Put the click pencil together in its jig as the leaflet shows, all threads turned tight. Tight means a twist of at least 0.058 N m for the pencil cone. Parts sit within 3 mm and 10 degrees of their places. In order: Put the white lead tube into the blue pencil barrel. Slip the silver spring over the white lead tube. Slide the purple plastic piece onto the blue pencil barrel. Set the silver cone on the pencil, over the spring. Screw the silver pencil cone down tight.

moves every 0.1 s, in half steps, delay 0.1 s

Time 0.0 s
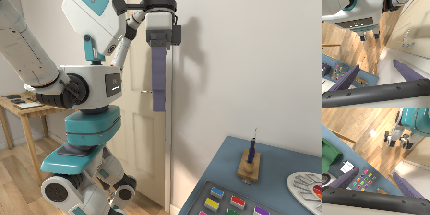C515 R497523341500600500502500600128e429469311 L495480449500600500501500600128e446449493

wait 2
R500498498502502498500
R502496496502504496500
R502494492504508496500
R504492490506512494500
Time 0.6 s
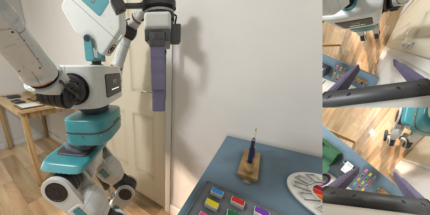C515 R497523340502600501503499600128e428469311 L495480449500600500501500600128e446449493

R504490488508514490500e476508489
R506488484510516488500e470508487
R506486484512518486500e470514483
R508486482516522486500e468520481
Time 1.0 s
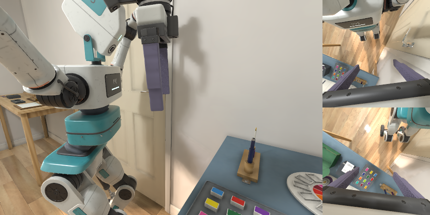C515 R498521337509599507513492599128e423471308 L495480449500600500501500600128e446449493

R510484480518524484500e466524481
R510482478520524484500e466528479
R512480478522526482500e466532477
R514480478524528483500e466536477
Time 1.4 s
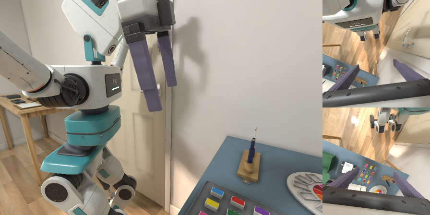C515 R501517333524595520531473591128e414479302 L495480449500600500501500600128e446449493

R514478480528526483500e468542477
R518476482532526483500e471548475
R520476484534526483500e477552475
R522474488536524483500e480556478
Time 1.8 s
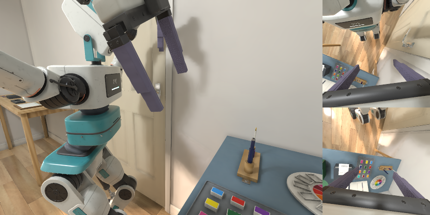C515 R504512329540586532542451577128e409486298 L495480449500600500501500600128e446449493

R526472493538524483500e488556480
R530470497540522485500
R532468503542518487500
R534464511544514487500e512560484
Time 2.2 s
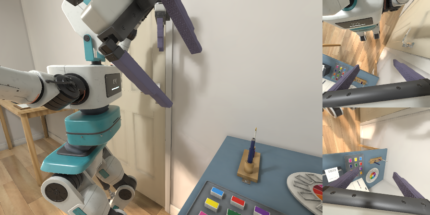C515 R510506327557567547546426550128e406499293 L495480449500600500501500600128e446449493

R536458517544510487500e522564484
R537452525544508489500e530554489
R539448533544504493500e540546493
R537448541544500495500e550542495
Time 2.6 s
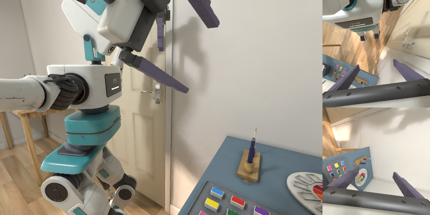C515 R518495332568540562541410513128e414515290 L495480449500600500501500600128e446449493

R541450549544498501500e558540499
R547460557544494511500e570528504 Le500498500
R556482569544490523500e584518510
R570506592543486543500e612510520 Le500504500
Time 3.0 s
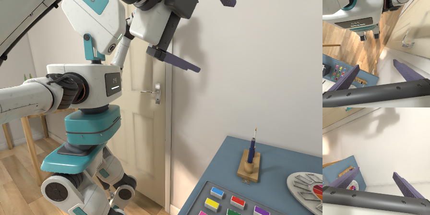C515 R527487342565521573545412485128e430522291 L495480449500600500501500600128e446449493

R572546600529484559500e611496530 Le500500498
R564576597517486566500e603488538 Le500502500
R554592597504490570500e599480548
R542600595494494572500e593474554
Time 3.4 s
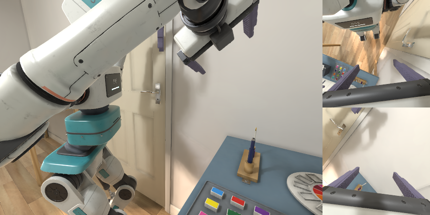C515 R543498364544530585581447477128e454519300 L495480449500600500501500600128e446449493

R530598589486498570500e583464558
R518592578479502566500e573458562
R511584566471508559500e565456565
R505576552465514553500e557456567
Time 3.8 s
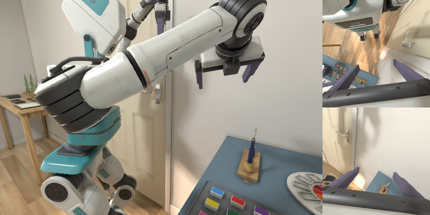C515 R548517382522555581598488482128e468513310 L495480449500600500501500600128e446449493

R503564536463518547500e545452567
R500550522461522541500e538450569
R500538510459524533500e532452569
R500528500459526527500e523452565
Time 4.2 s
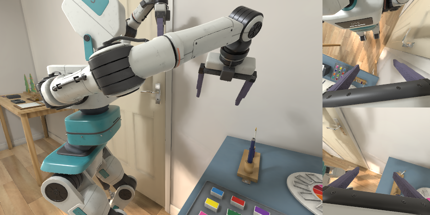C515 R549533391504582557592520465128e480500329 L495480449500600500501500600128e446449493

R500516492460528521500e517456562
R500506488462528515500e513460558
R500498486464526511500e507462556
R500490484468526507500e503466550
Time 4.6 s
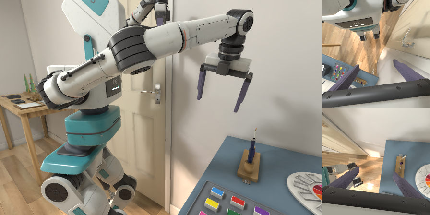C515 R549536389499595532580520443128e483493340 L495480449500600500501500600128e446449493

R500486484472524505500e499474544
R500486484476522503500e499476540
R500486486480518500500
R500486490484514500500
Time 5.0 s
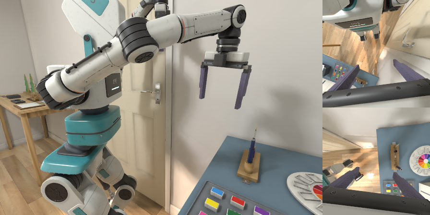C515 R549533386499599511567509426128e483486350 L495480449500600500501500600128e446449493

R500488492488512500500
R500490494490508500500
hold
hold
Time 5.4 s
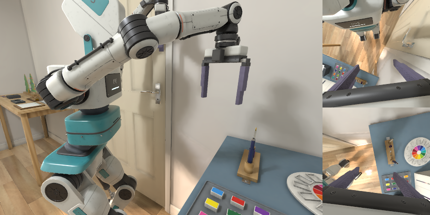C515 R549530384500600500559501420128e483484355 L495480449500600500501500600128e446449493

hold
B500500498
B500500489
B500500475
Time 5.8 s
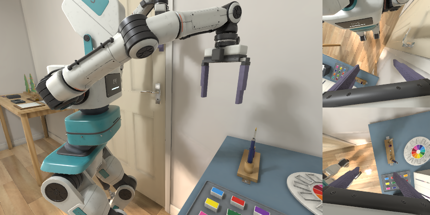C515 R549530383500600500559500419128e483484355 L495480449500600500502500600128e446449493

R500500496500502498500 B500500460
L500500496 B500500447
R498500496 B500500438
B500500433
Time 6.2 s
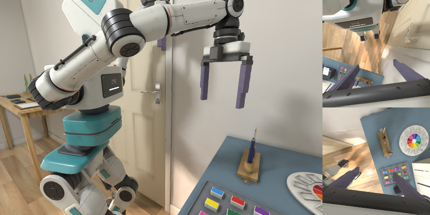C515 R541530363500600500547500412128e469484342 L497480436500600500516500599128e456449485

B500500432
B500500434
B500500441
B500500452
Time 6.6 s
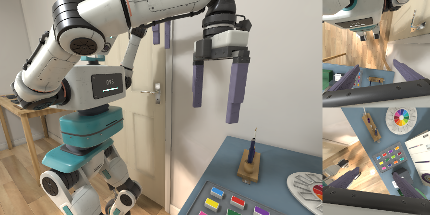C515 R527530339501600500530500404128e454484332 L497480418500600500533500594128e465449476

B500500465
R502500502 B500500479
R502500502 B501500495
R502500504 L502500502 B506500511
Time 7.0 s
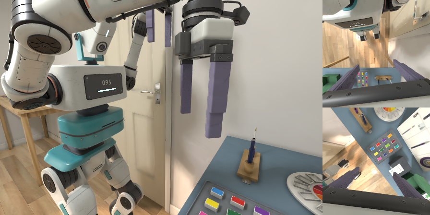C515 R516530325501600500518500402128e443484327 L495480408500600500544500590128e470449469

B514500526
R504502502 L504502502 B522501540
R504502500500498502500 B528501551
R504500502 B533502560
